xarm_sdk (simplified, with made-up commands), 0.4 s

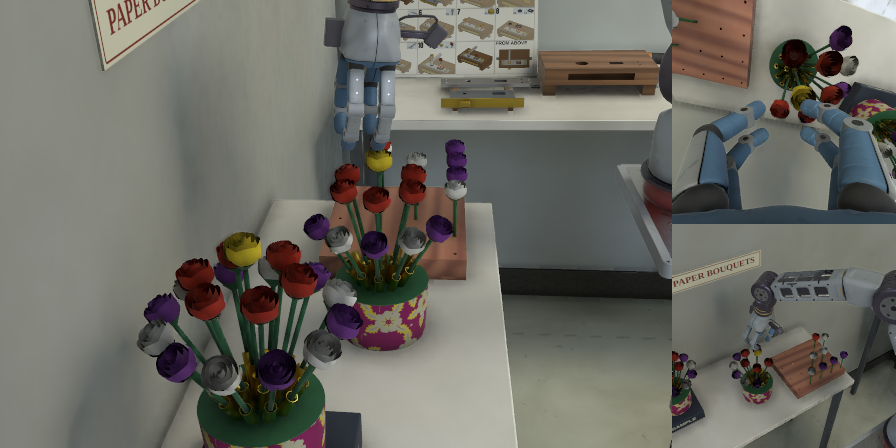R 806 302 239, 13 5 -99, -27 96 1, 38, tips 18 -28 146, 18 26 146, -18 27 146, -18 -27 146. Camera 705 1178 575, 14 -87 -47, -99 -13 -5
arm.set_servo_cartesian([806.4, 301.9, 238.6, 179.4, 7.9, -164.5])
arm.set_gripper_position(256)
arm.move_thumb(18.4, -27.7, 146.3)
arm.move_index(18.4, 26.4, 146.0)
arm.move_middle(-18.4, 27.3, 146.3)
arm.move_ring(-18.4, -27.3, 146.3)

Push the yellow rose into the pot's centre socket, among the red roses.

arm.set_servo_cartesian([806.4, 301.9, 232.6, 179.6, 8.0, -164.5])
arm.set_gripper_position(281)
arm.move_thumb(18.4, -28.5, 146.2)
arm.move_index(18.4, 29.4, 147.0)
arm.move_middle(-18.4, 27.2, 146.4)
arm.move_ring(-18.4, -27.1, 146.3)
